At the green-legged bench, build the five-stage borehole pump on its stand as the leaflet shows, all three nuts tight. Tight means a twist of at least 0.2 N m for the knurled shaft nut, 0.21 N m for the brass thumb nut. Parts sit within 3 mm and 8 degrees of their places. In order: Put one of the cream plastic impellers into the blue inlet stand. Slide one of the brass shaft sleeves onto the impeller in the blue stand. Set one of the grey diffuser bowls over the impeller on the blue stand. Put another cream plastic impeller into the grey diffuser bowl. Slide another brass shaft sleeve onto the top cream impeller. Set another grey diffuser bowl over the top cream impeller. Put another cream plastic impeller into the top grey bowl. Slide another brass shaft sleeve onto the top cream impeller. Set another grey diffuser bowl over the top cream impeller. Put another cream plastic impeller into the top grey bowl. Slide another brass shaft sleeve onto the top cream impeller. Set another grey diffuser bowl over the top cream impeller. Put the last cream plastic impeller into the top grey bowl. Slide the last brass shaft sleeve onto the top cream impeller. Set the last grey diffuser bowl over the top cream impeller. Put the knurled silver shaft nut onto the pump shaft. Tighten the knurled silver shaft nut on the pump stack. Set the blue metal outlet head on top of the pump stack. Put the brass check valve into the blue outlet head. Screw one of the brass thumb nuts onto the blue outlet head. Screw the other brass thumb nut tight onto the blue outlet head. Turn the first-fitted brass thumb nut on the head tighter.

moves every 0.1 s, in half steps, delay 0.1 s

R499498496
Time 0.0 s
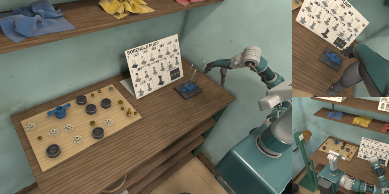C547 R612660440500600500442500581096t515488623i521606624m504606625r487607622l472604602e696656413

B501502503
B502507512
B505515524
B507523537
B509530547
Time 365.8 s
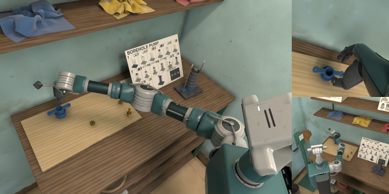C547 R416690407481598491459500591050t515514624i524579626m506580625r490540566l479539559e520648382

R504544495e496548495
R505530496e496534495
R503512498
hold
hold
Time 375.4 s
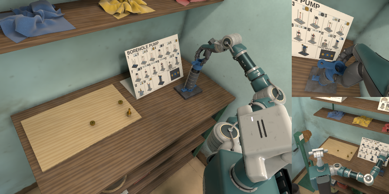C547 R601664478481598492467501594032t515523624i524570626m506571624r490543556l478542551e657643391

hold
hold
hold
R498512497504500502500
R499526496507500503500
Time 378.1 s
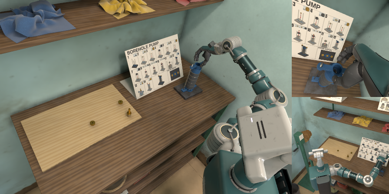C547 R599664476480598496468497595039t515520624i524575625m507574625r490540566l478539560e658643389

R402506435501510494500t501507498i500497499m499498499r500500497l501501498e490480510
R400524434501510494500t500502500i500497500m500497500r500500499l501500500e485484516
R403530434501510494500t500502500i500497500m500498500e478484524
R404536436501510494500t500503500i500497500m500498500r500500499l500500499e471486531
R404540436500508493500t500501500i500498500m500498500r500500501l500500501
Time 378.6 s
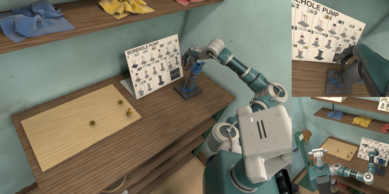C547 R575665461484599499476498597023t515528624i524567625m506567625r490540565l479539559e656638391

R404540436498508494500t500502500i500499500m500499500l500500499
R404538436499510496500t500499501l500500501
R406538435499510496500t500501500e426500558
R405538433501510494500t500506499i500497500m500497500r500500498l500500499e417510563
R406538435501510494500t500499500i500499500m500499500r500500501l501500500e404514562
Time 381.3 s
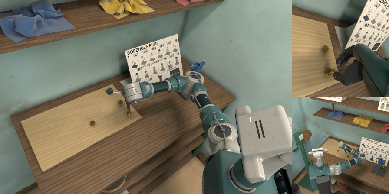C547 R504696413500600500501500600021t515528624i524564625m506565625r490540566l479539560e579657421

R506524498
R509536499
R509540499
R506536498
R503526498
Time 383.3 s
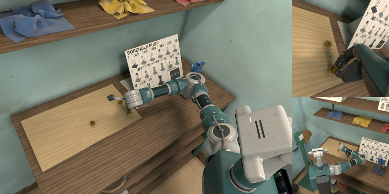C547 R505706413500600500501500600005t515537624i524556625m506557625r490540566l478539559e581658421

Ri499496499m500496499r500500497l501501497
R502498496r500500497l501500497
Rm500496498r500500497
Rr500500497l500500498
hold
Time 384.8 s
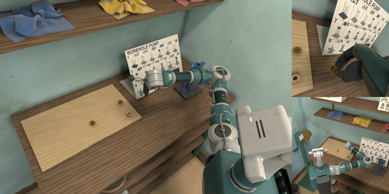C547 R527686429500600499501501600004t515538624i524556625m506557624r490543556l478541551e606645421

R583444553502500499500
R582444552
R582444552
R582444552
R581444555e563490464
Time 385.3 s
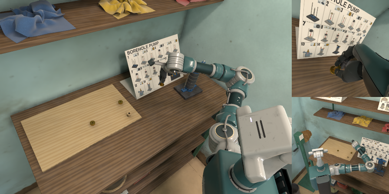C547 R548672442500600500501500600004t515538624i524556625m506557624r490543556l478542551e628638413

R580444553e557496466
R580444553e551500468
R580444553
R582446552
R582448552
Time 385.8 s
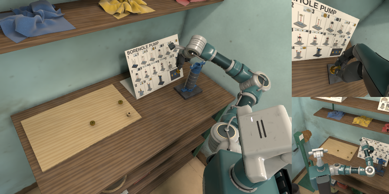C547 R569658457500600500501500600004t515538624i524556625m506557624r490543556l478542551e642636404

R581454555
R581464555e520502483
R581478555e520506483
R581492555e518506484
R571502547e515508487
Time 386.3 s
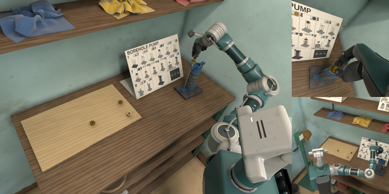C547 R591649471500600500501500600004t515538624i524556625m506557624r490543556l478542551e648635399

R553506533e510510493
R531506519
hold
hold
hold
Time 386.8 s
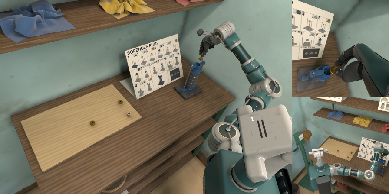C547 R601651478500600500501500600004t515538624i524556625m506557624r490543556l478542551e651636396

hold
hold
R496498498t500506498i499495498m500497499
hold
hold
R496500498
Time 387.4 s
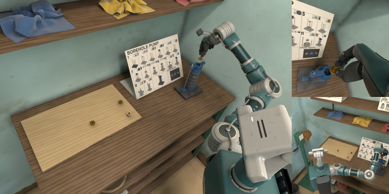C547 R601650478500600500501500600004t515537624i523556625m507557625r490543556l478542551e651636396

hold
R498502497
R496514495503500500500
R496530495506500501500
R496536495
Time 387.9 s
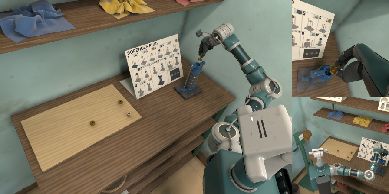C547 R600653478500600501501499600004t515537624i523556625m507557625r490543556l478542551e651637396

R498534497
R496528498
R496522498
R499520498
R500522497e503512498
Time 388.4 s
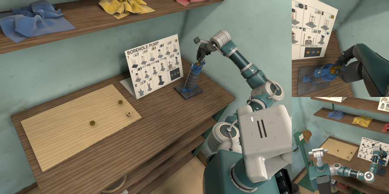C547 R600661478500600502501498600004t515537624i523556625m507557625r490543556l478542551e654639394

R499522498e500518503
R496518498t501505499i500497499e498514504
R496510498t500502500i500499500m500499500e500502500
Rt500499500i500501500m500501500
Rt500499500i499501500m500502500
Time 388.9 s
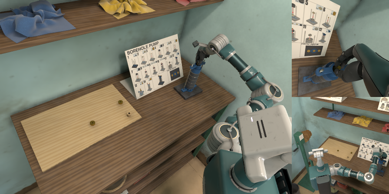C547 R600665478500600502501498600005t515537624i524556625m507557625r490543556l478542551e655642393

Rt500498500i500502500m500502500
Rt500498500i500503500m500503500
Rt500496500i500504500m500503500
Ri500504500r500499502l500499501
Rr500498504l500499503
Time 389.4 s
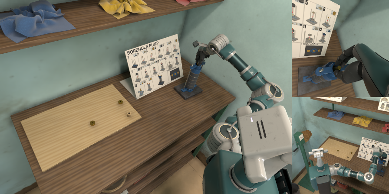C547 R600665478500600502501498600012t515533624i524560625m507561625r490543556l478541551e655641393

Rm500501500r500499503l501498506
Ri500501500r500499506
Rt500499500l500499502
Rl500500502
Rr500500502
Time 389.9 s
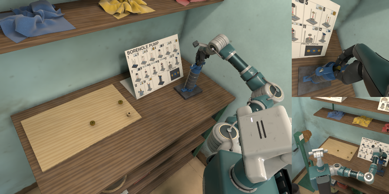C547 R600665478500600502501498600016t515531624i524563625m507562625r490541563l478539556e655641393

Rr500500502
R498496497l501500502
R495482496r500500502
R487468489500498500500t500497500i500503500m500503500r500499501
R461462474500494500500t500491500i500509500m500509500l500500501e485494516
R431468456500492500500
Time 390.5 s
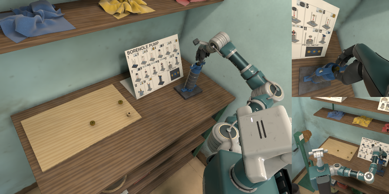C547 R599661476500600502500498600019t515529624i524564625m507564625r490540566l479539559e654640394

R410484447500492500500
R403500444500490500500
R405514443500490500500e470500527
R406522445500490500500e469508529
R409530445499490498500e462504533
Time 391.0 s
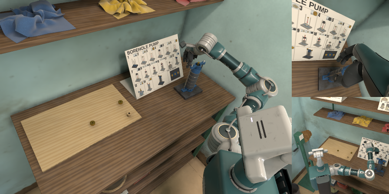C547 R576660463500600503492497600034t514522624i524572625m507571625r490540566l479539560e649638399

R409532445497490500500e459500532
R407538444498490501500e455504533
R407534444500490500500e451506535
R409536445500490500500e443506537
R410536444500490500500
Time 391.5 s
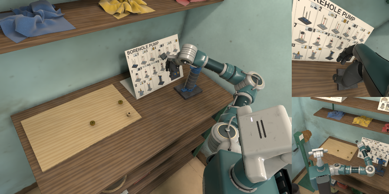C547 R553668450500600502483498599034t514522624i524572625m507571625r490540566l479539560e638639407

R410536444498490501500
R410534444498490501500
R410534444500492500500
R410536444500490500500
R410536444500490500500
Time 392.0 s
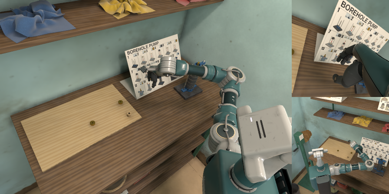C547 R530678436500600502475498597034t514522624i524572625m507571625r490540566l479539560e620642417

R411534446498490501500
R412534443498492501500
R413534444500490500500
R413536444500490500500
R413536444500490500500
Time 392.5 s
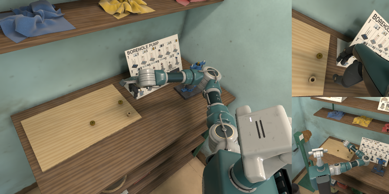C547 R506687423500600501467499594034t514522624i524572625m507571625r490540566l479539560e597649422

R412534443500490500500e408526492
R412534443500490500500
R413532444500492500500
R413536444500492500500
R413536444498490501500
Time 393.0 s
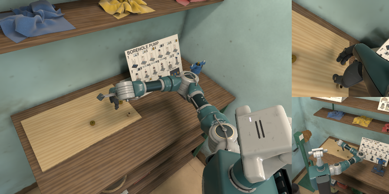C547 R483696409501600500459500591034t514522624i524572625m507571625r490540566l479539560e572656419

R413536444500490503500
R417534447501490502500
R424530449501492502500
R441522459500494500500
R459516470500496500500
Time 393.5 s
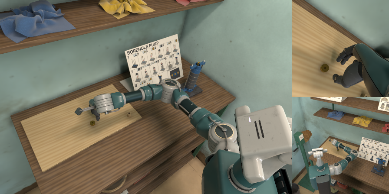C547 R461705397501600500452500588034t514522624i524572625m507571625r490540566l479539560e551663410

R479506485
hold
hold
hold
hold
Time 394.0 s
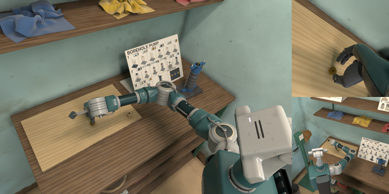C547 R457707394501600500451500587034t514522624i524572625m507571625r490540566l479539560e545664407

hold
R503498498
R506498498
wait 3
R503512498
R503524498500498503500
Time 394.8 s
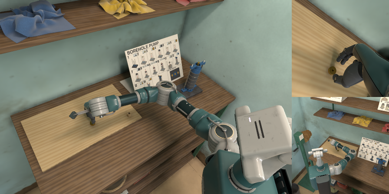C547 R458707394501600500451500587034t514522624i524572625m507571625r490540566l479539560e546664407

R504536499
R504538499
R504534499
R503524498
R502512499
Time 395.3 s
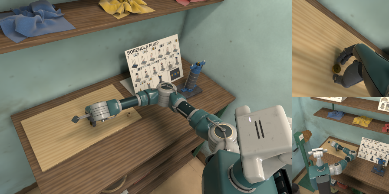C547 R458715395500600500450500587034t514522624i524572625m507571625r490540566l479539560e547667407

hold
hold
R502498496t501503500i500498500m500498500
Rt501506500i500495500m500496500
hold
Rt500505500i500495500m500496500
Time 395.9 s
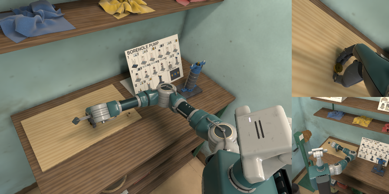C547 R458717394499600500450500587030t515524624i524570625m507570625r490540566l479539560e547667407

Rt500504500i500495500m500496500
Rt500504500i500495500m500498500
Rt500503499i500499499
Rt500507498i499498499m499498499r500501498l500500498
Rt501511496i499496498m499495498r500500497l501500497
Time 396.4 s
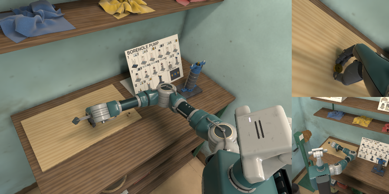C547 R458717395499600500450500587023t515528625i524565626m507567625r490540566l479539560e547667407

Rt501511497
Ri499494498m500494498r500500497l501501497
Ri499494499r500500497
Rl500500498
Rr500500497l500500498
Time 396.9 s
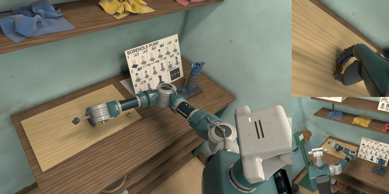C547 R458717394499600500450500587021t515530624i523565625m506566625r490540562l479540556e547668407

hold
R502496499r500501497l500501498
R504480499
R512460503
R536448519r499501498l500501498
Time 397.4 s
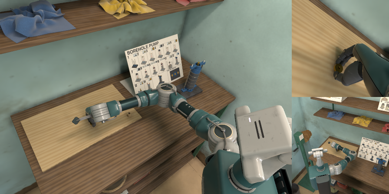C547 R458716395500600500450500587021t515529624i523565625m506566625r491541558l479541553e548667407

R563448536
R584452548
R588452550r500502499
R590454549
R588454550
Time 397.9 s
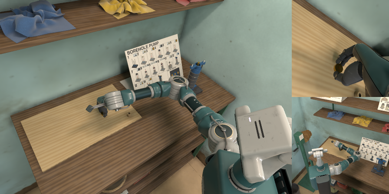C547 R474703404499600500450500587021t515529624i523565625m506566625r490542556l478542551e563660416

R589454552
R589454552
R590452549
R590454549
R590454549
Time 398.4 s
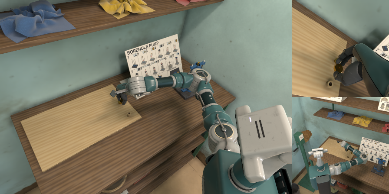C547 R497692417499600500450500587021t515529624i523565625m506566625r490543556l478542551e588652422

R591454550
R589452552
R589452552
R591454550e595476471
R590454549e590484467
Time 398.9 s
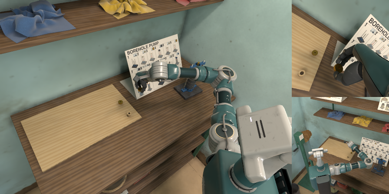C547 R519681430499600500450500587021t515529624i523565625m506566625r490543556l478542551e614643419

R590454549e583488465
R591454550e578486461
R591454550e572490460
R591454550e563498462
R588454550
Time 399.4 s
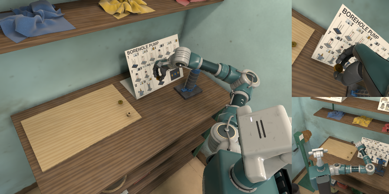C547 R543669444499600499450500587021t515529624i523565625m506566625r490543556l478542551e635639409

R588456550
R588456550t500510497
R588456550502500499500
R588462550e526508478
R588470550
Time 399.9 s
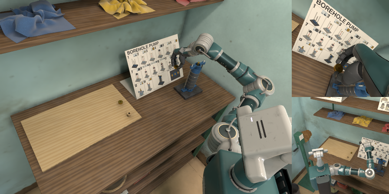C547 R566658457499600500450500587021t515529624i523565625m506566625r490543556l478542551e647639400

R588480550
R583486546
R566492536
R545498524
R521500512
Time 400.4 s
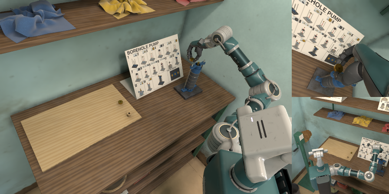C547 R587653469499600500450500587021t515529624i523565625m506566625r490543556l478542551e652640396

hold
hold
hold
hold
hold
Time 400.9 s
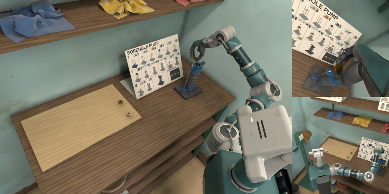C547 R590654471500600500450500587021t515529624i523565625m506566625r490543556l478542551e653640395

R494500499
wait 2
R498498497
hold
R498500497
R499510491500500503500
R498524487501500504500e510524493
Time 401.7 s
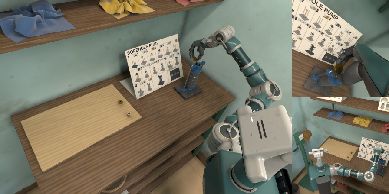C547 R589654471500600500450500587021t515529624i523565625m506566625r490543556l478542551e653640395

R499528488501500504500
R500526497
R501518502
R498512501
R498508501
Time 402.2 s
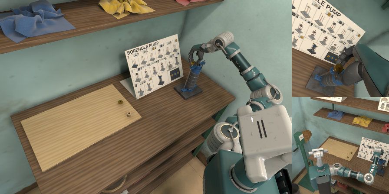C547 R590660470497600500450499587021t515529624i523565625m506566625r490543556l478542551e655644393

R498508501
hold
hold
hold
R498504497
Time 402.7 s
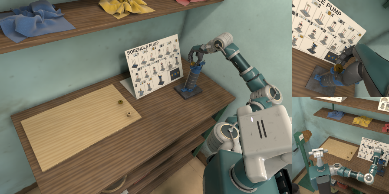C547 R590662471497600500450499587021t515529624i523565625m506566625r490543556l478542551e655644393

R498510497500500497500
R498512497
R496510498499500496500
Rt501509498
R498502497
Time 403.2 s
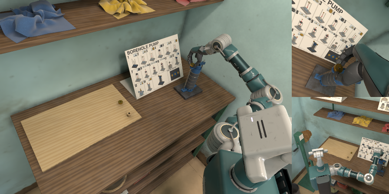C547 R589664470499600500450500587021t515529624i523565625m506566625r490543556l478542551e655644393

hold
hold
R498498497500544500500t502516496i499492498m500492497r500500501e497484502
R498498497500588500500t502521494i499489497m500489496
R496498495500612500500e470450524
R495498496500616500500i498488496m499488495e448462545
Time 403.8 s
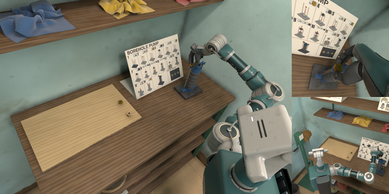C547 R590664470499600500487500599020t515530624i524564625m507566625r490543556l478542551e654640393

R496498498499618498500r500500499
R498500497499618498500t504519494m499487495
R498500494499618498500e413448550
R498500494499616498500e410434540
R497500492499602498500e415440532
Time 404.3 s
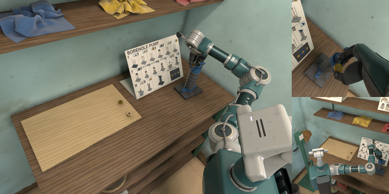C547 R590664471499600500579500562019t516530624i524564625m506565625r490543556l478542551e639630405

R495500494498586501500t501520493m500489496e424446521
R498500494498576501500t501517495i498489497m500491497e428446513
R497500492498554501500t500507498i499495499m500496499e443458507
R497500492498526501500t500499500i500501500m500501500e468478503
Rm500501500e487494502
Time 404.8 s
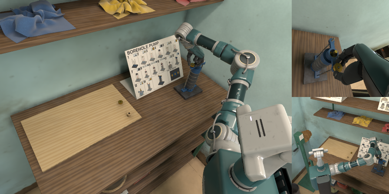C547 R590664471501600500600499501020t517530624i525566626m506566625r490543556l478542551e621615409

Rt499498500i499501500m500502500
Rt499498500
R499500498
R499500498500498500500i500499499m500499500
R499500498500464500500i500498499e515480484
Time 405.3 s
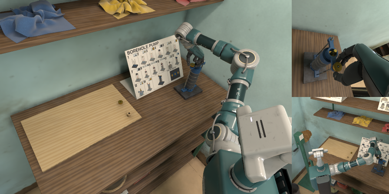C547 R589664470500600500600500501026t516528624i524569626m506568625r490543556l478542551e620613409

R500498500501420502500
R503494498501390502500
R502496499501382502500i500497499m500498499
R500498500502382499500
R500498500502384499500m500498499e587524447
